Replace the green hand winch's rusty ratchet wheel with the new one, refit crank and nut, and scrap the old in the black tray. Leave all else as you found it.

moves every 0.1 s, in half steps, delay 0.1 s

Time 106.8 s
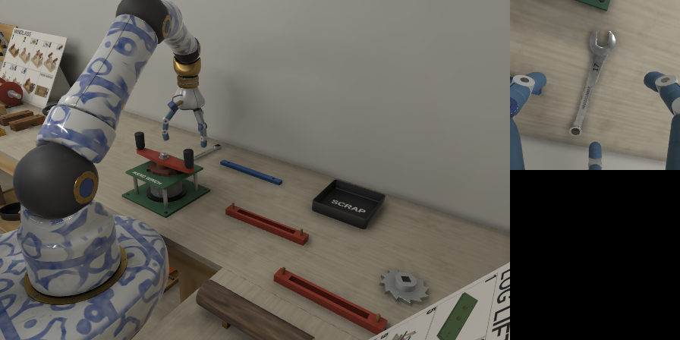C527 R457608517500600500443500582118t500433646i558534647m442534647e449520440

R495456478500560500500t500505500i489494500m510494500
R495456478498560500500t500506500i489494500m510494500
R497456478498560500500t500507500i490494500m510494500
R497458478498560500500t500508500i490494500m510494500
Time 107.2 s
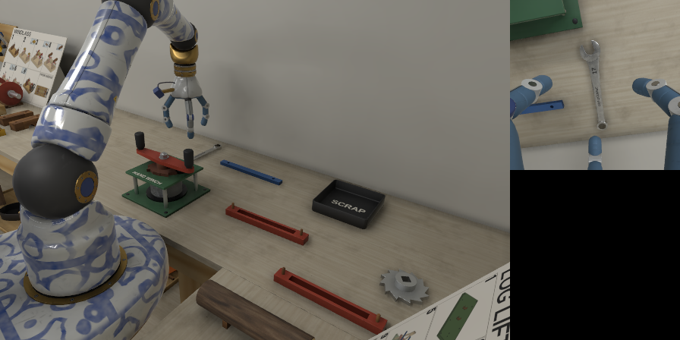C527 R456599512500600500484500599095t500440646i546527646m453527647e445514435

R497456478500562500500t500508500i490494496m510494498
R497456478500562500500t500508500i490494492m510494494
R495458478500560500500t500508500i489494489m510494490
R495460476498560502500t500509500i495497494m510494488
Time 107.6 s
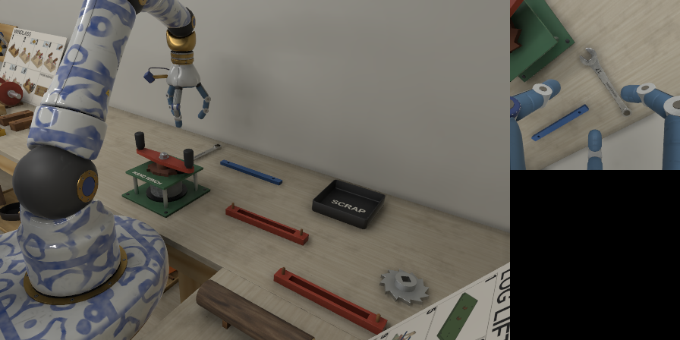C527 R456590508500600501528499596069t500450647i532519639m466520641e442508430

R497468470498562500500t500512494i496498494m504498494
R496476464498562500500t500512490i497498496m504498495
R493486459500560500500t500511488
R493494455500560500500t500508495i497498498m504498497
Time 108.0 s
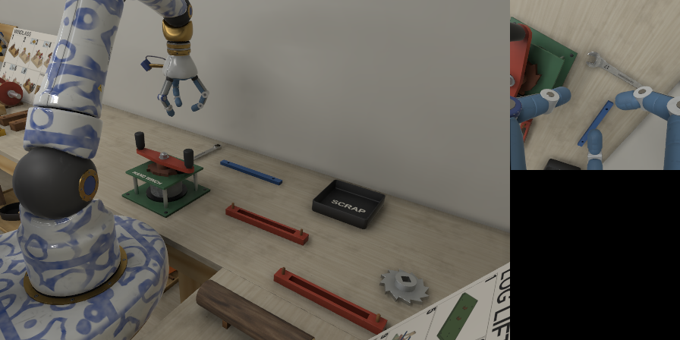C527 R454585501500600500567500574050t500464637i528516633m472516633e438502423

R494498452500562500500t500507501i491495495m509495495
R493498453498562500500t500498502i500500499m499500500
R493500453498562500500t500500496i502501501
R493500453498560500500t500499496m495503502
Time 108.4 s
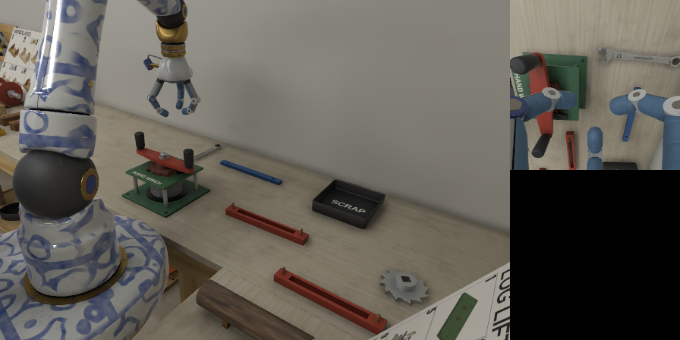C527 R453585491500600500593500538044t500467636i525514631m475514632e435497415

R493500453500560500500t500501496
R493498453500562500500
R494498452498562500500
R493500453498560500500
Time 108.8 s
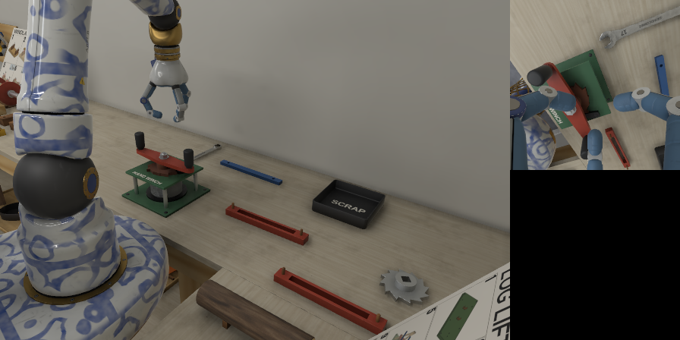C527 R451585481500600501600500494047t500468633i527515633m473516632e433493407

R494500452498562500500
R493502455500562500500
R495508458500562500500
R494518462498560500500
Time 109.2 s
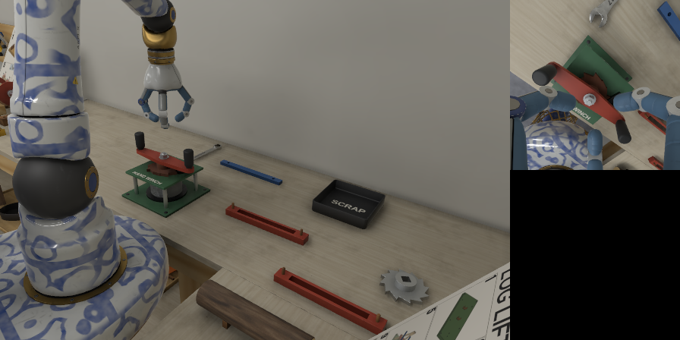C527 R450586471500600501587500451047t500468633i527515633m472516632e432491399

R494526468498558500500
R497530476498554500500
R498526484500540500500
R499518490500526500500
